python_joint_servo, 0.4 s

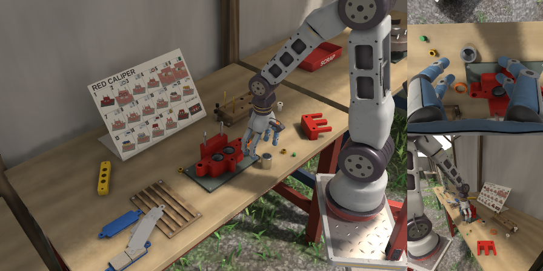R joints 29 6 139 1 34 -78, 596 -158 908, 1 0 -100, 66 75 1, 90, tips 18 -55 147, 18 51 147, -18 50 147, -18 -51 147. Torso joints 347. Base. Camera 626 873 1752, 12 -78 -61, -99 -12 -5
arm.servo_j([0.502, 0.101, 2.432, 0.012, 0.600, -1.357])
arm.gripper.move(0.090)
arm.move_thumb(0.018, -0.055, 0.147)
arm.move_index(0.018, 0.051, 0.147)
arm.move_middle(-0.018, 0.050, 0.147)
arm.move_ring(-0.018, -0.051, 0.147)
torso.move(0.347)
base.move(0.000, 0.000, 0.000)

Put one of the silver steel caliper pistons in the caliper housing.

arm.servo_j([0.531, 0.091, 2.499, 0.008, 0.546, -1.384])
arm.gripper.move(0.062)
arm.move_thumb(0.018, -0.043, 0.147)
arm.move_index(0.018, 0.032, 0.147)
arm.move_middle(-0.018, 0.031, 0.147)
arm.move_ring(-0.018, -0.032, 0.147)
